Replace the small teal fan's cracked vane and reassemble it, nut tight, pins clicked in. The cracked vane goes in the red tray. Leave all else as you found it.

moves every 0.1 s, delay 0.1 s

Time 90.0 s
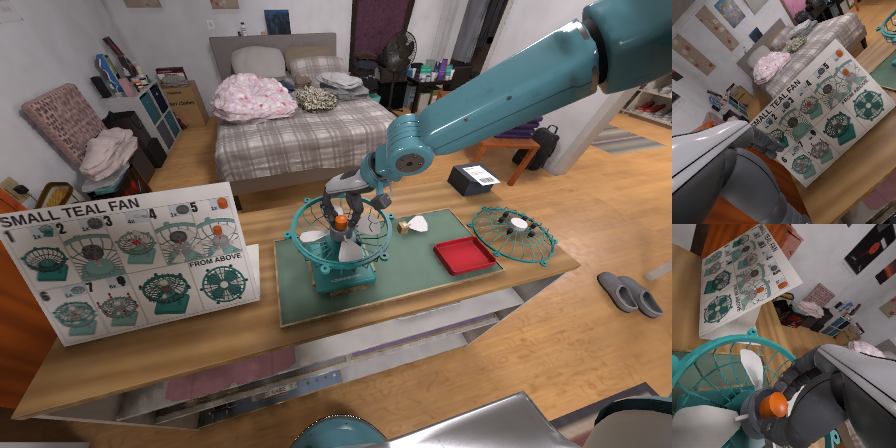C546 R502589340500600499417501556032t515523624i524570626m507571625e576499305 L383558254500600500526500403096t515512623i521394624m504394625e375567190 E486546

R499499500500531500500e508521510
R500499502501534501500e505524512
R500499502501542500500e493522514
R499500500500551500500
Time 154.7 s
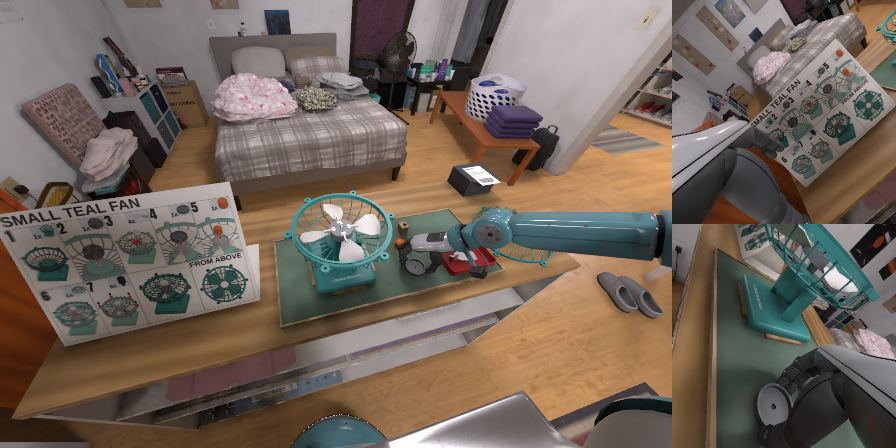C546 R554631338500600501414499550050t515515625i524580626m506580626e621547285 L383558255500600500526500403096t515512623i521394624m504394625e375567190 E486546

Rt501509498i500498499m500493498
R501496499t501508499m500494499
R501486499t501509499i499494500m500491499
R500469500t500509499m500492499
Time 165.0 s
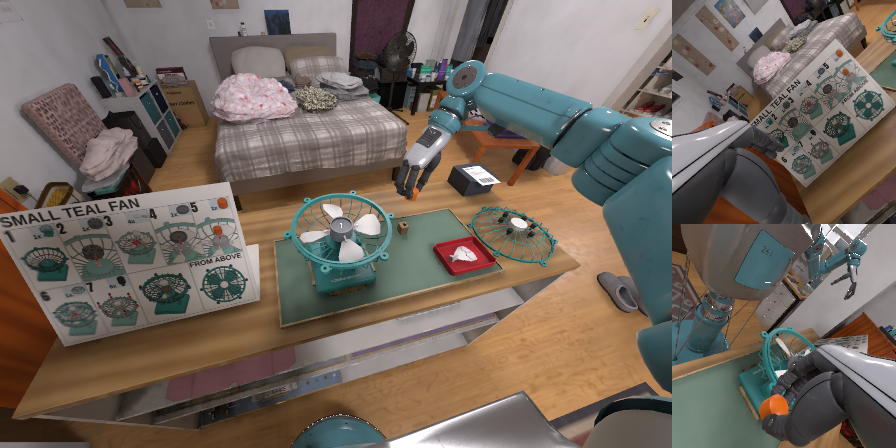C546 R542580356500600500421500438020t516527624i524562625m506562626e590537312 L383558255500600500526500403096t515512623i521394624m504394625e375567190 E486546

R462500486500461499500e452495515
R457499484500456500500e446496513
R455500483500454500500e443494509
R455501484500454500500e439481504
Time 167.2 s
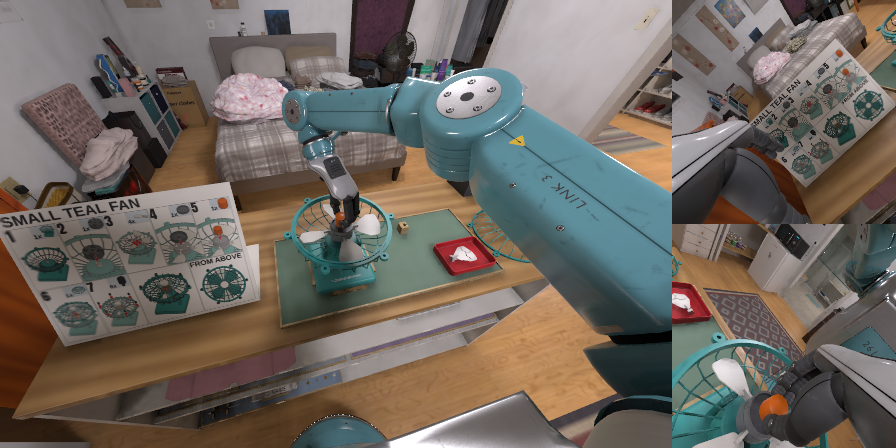C546 R502588340500600500554500416020t516527624i524562625m506562626e536528315 L383558255500600500526500403096t515512623i521394624m504394625e375567190 E486546

hold
hold
R500500500
hold
hold
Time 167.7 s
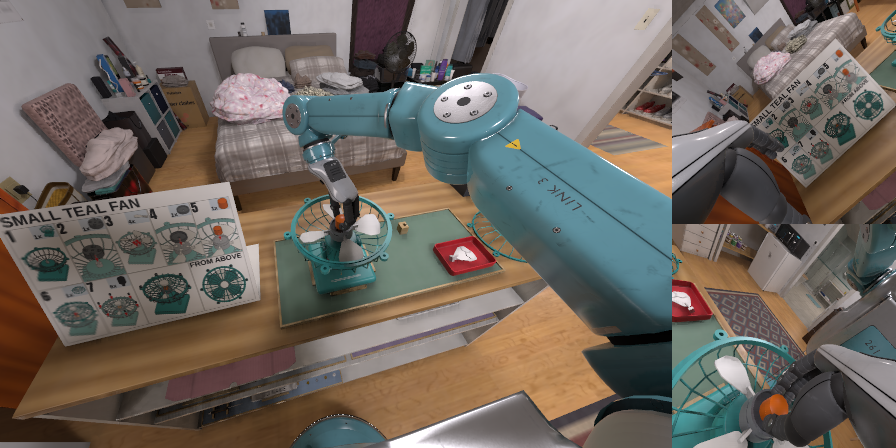C546 R502589340500600500554500416020t515527624i524563625m506562626e536529315 L383558255500600500526500403096t515512623i521394624m504394625e375567190 E486546

R500500500500501500500t500519494m500490496
R500500500500504500500
R500500500500513500500
R500500500500524500500
R500500500500537500500e521500505
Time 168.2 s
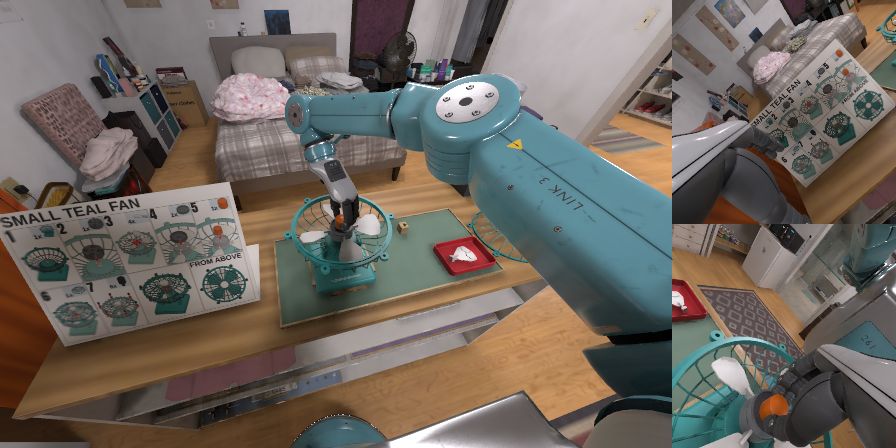C546 R502589340501600500547500411020t514527624i524562625m506563626e537529315 L383558255500600500526500403096t515512623i521394624m504394625e375567190 E486546

R500501500500548500500
R500501500500554500500
R500501500500557500500e561504504
R500501501500558500500e565507500
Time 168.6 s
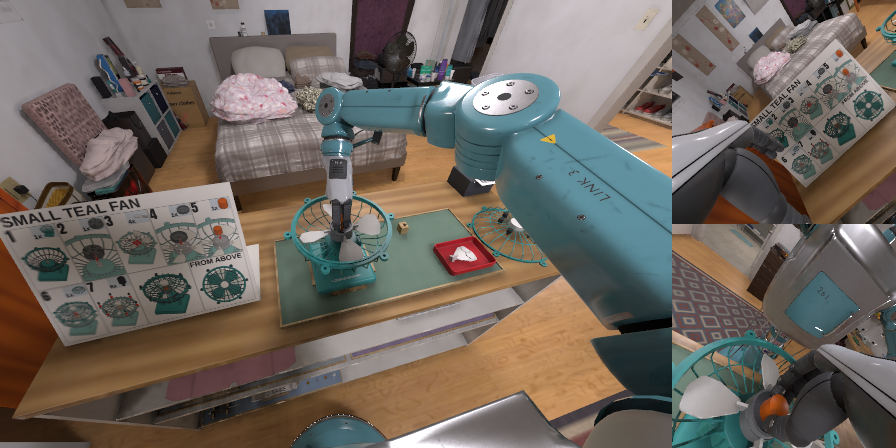C546 R502589340501600500484500401020t514527624i524562625m506563626e551529318 L383558255500600500526500403096t515512623i521394624m504394625e375567190 E486546

R500501501501557501500
R500501501501557501500
R500501501500557500500t503520494e548482484
R500501501500554500500
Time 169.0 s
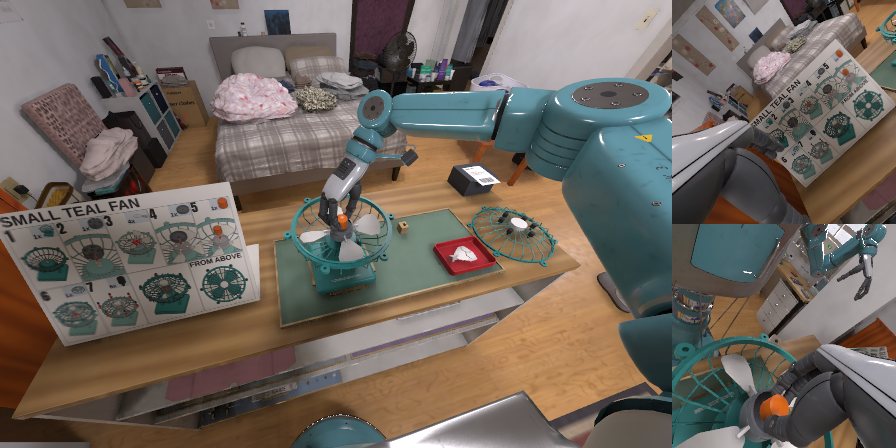C546 R501589340501600501416501445020t514527624i524562625m506563626e576529316 L383558255500600500526500403096t515512623i521394624m504394625e375567190 E486546

R501501501501548500500e520467484
R501501501501543501500
R501501501500534501500e493458487
R500501501500525500500
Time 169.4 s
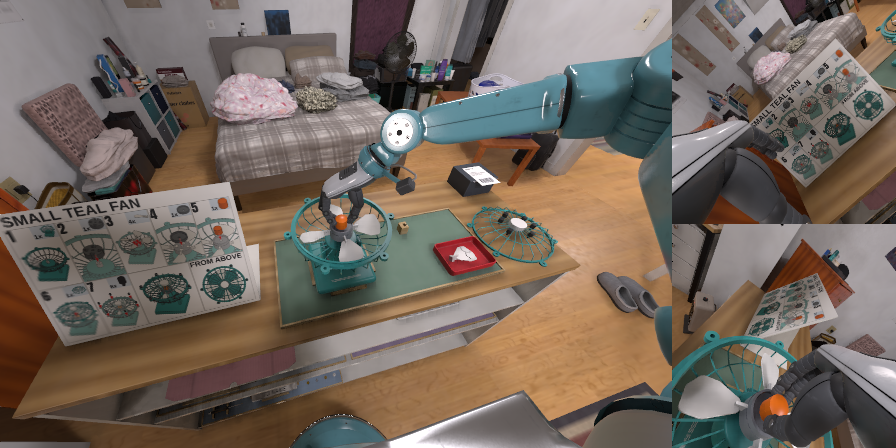C546 R501589341500600500401500514020t515527624i524562625m506562626e585516310 L383558255500600500526500403096t515512623i521394624m504394625e375567190 E486546

R501501501500521499500
R501501501500520499500e478470490
R501501501500520500500e487484494
R502501500500522500500e496495498
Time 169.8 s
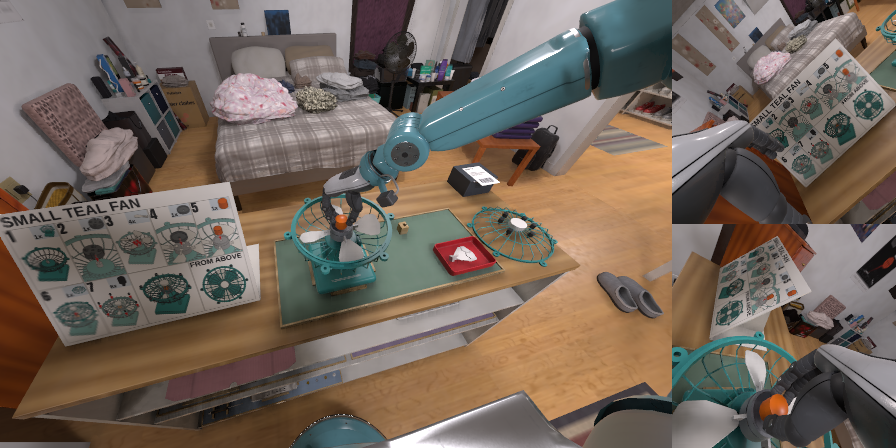C546 R501589341500600500411500546020t515527624i524562625m506562626e577500306 L383558255500600500526500403096t515512623i521394624m504394625e375567190 E486546

R501502500500528499500e506508504
R501502500500533499500e509523511
R501501501500536500500e506528514
R501501501500544500500e491523515
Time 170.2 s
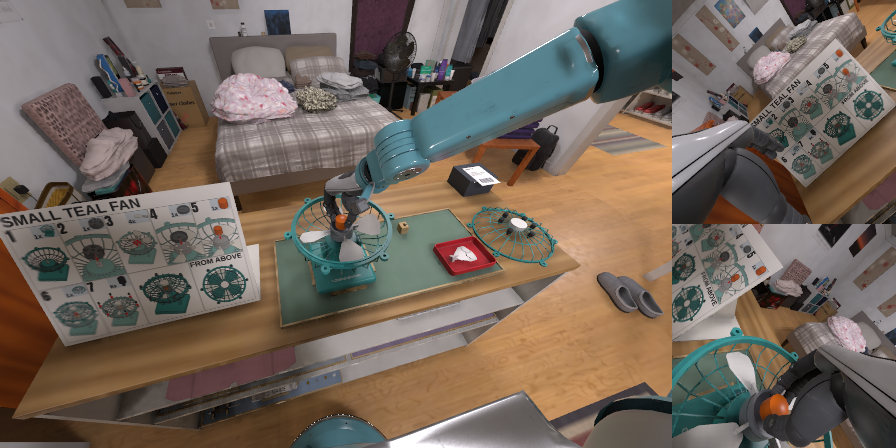C546 R501589341501600500434500575020t515528624i524562625m506563626e578503307 L383558255500600500526500403096t515512623i521394624m504394625e375567190 E486546

R501501501500552500500
R501501501500557500500
R501501500500558499500e449501507
R501501500500558499500
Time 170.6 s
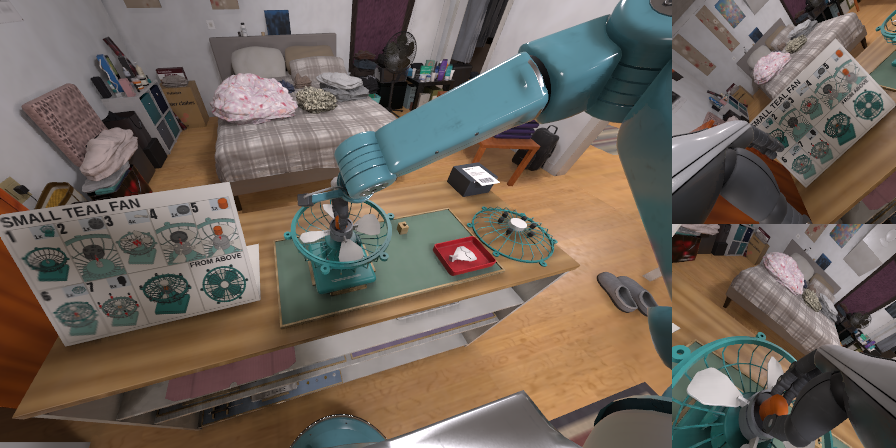C546 R501589341499600500499500600020t515527624i524562625m506562626e568509312 L383558255500600500526500403096t515512623i521394624m504394625e375567190 E486546

R501501500500558499500
R501501500500558499500e463521506
R501501499500557499500t504520494
R500501499499557499500e467519501
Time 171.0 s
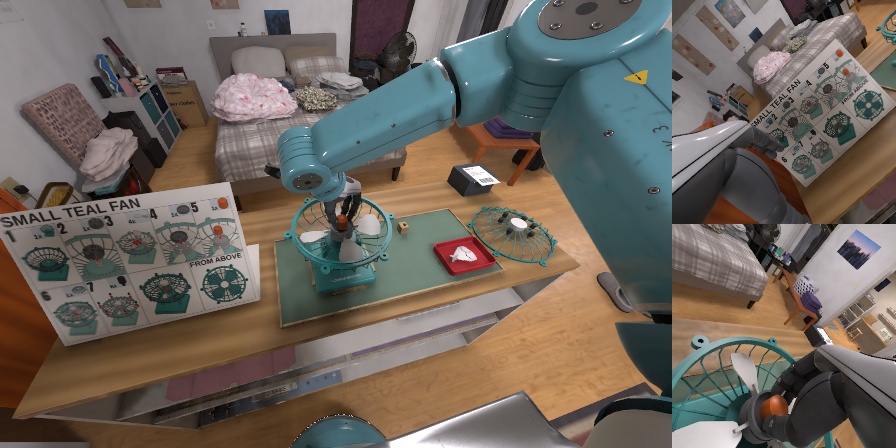C546 R502589341499600500573500568020t514527624i524561625m506562626e549513314 L383558255500600500526500403096t515512623i521394624m504394625e375567190 E486546

R500501499499557500500
R500501499499549500500
R500501499499538500500e484508498
R500500499499522500500
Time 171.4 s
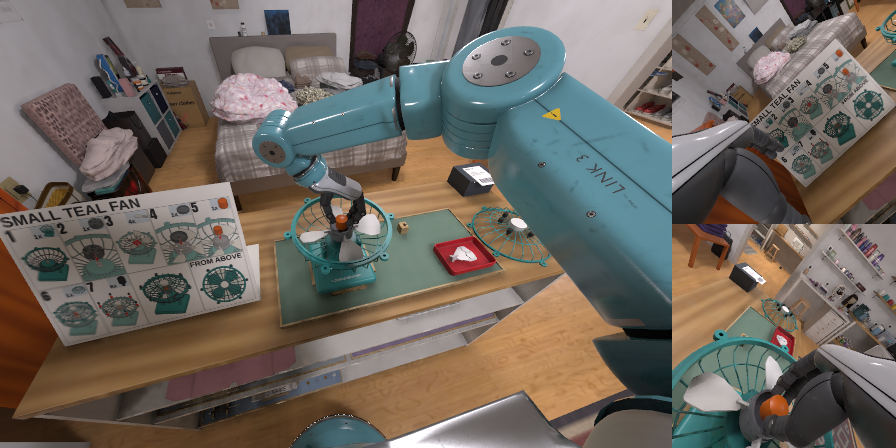C546 R502589341500600501600500497020t515527624i524562625m506562626e538521314 L383558255500600500526500403096t515512623i521394624m504394625e375567190 E486546

R499500500500509500500
hold
hold
hold
